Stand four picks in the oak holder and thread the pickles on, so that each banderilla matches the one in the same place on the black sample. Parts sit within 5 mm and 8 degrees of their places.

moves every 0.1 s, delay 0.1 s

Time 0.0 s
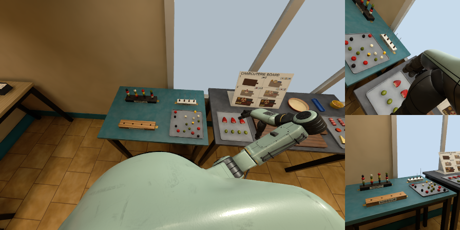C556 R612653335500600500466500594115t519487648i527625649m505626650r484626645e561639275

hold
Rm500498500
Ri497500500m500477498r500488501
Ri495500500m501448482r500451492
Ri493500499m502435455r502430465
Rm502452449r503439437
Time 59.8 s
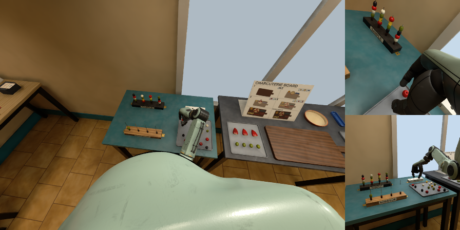C556 R524699373486599495468500595019t519530648i520583650m508553589r487548579e512660272

R543524510
R540526509
R530526506
R520525504
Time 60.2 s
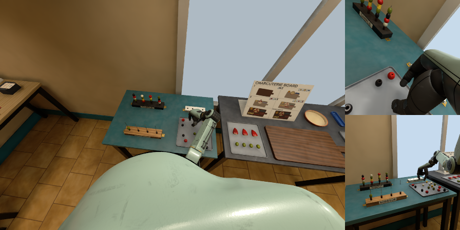C556 R543709377486599495468500595019t519530648i520583650m508553589r487548579e521656280

R510520502
R503513501
hold
R499501500
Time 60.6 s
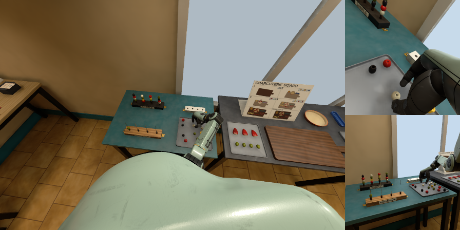C556 R549718378486599495468500595019t519530648i520583650m508553589r487548579e524654283

hold
hold
R500506501
R500513502
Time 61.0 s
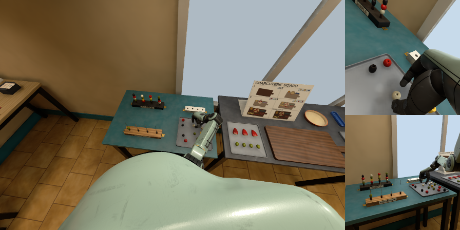C556 R549719378487599495468500595019t519530648i520583650m508553589r487548579e524654282

R500514502
R500510501
R499505500
hold
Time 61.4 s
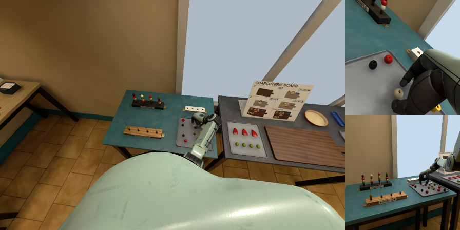C556 R549724379487599495468500595019t519530648i520583650m508553589r487548579e525654284

hold
hold
R500501500t500501500i500497500
Rt500504500i501493500
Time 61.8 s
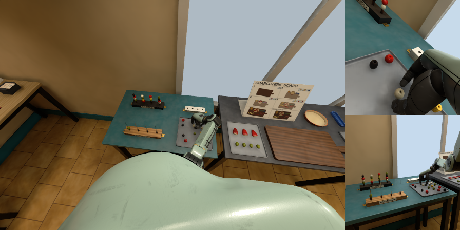C556 R549724379487599495468500595019t519530648i520583650m508553589r487548579e525654284

R500501500t500508500i501490500
Rt500510500
Rt500510500i501494500
R500499500t500499500i500497499
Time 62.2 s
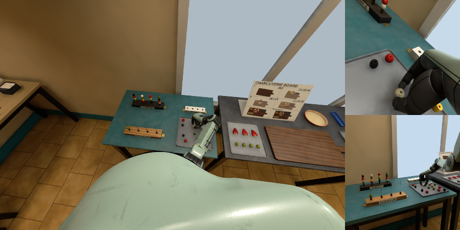C556 R549725379487599495468500595009t519536649i521574651m508553589r487548579e525654284

R500494500t500502498i501491497m500500498r500500498
R498487500t501507497i502487496m500500496r500500496
R490476499t501512496
R480468498t502513497i502489497m500500496r500500496
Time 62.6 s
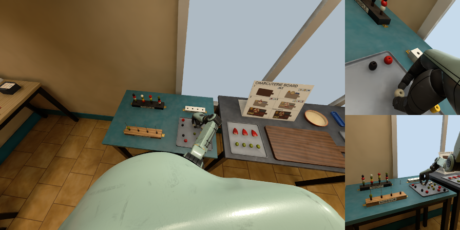C556 R549722379487599496469500595008t519535648i521571650m508553587r487548578e524654283

R468468497500500500500t501513497m500500496r500500497
R457472496m500500496r500500497
R451477496m500500496r500501497
R449480496
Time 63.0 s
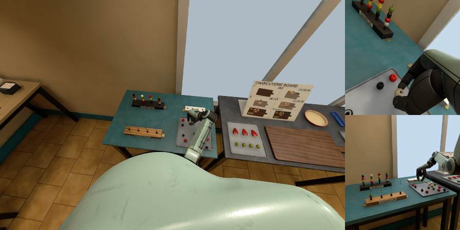C556 R536708378487599496469500595006t520537648i522572650m508553582r487548573e517658277

R449483496t501511497m500500496r500501497
R448485495
R448486495m500500497r500501497
R448486495
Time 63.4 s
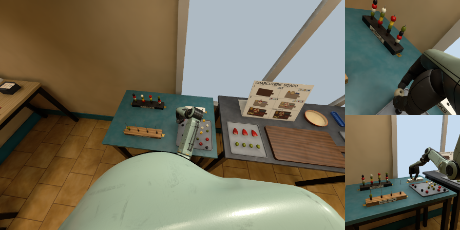C556 R513700376488599496469500595006t520537648i522572650m508553578r487550570e508661271

R448487496
R448487496m500501499r500501499
R448487496
R448487495
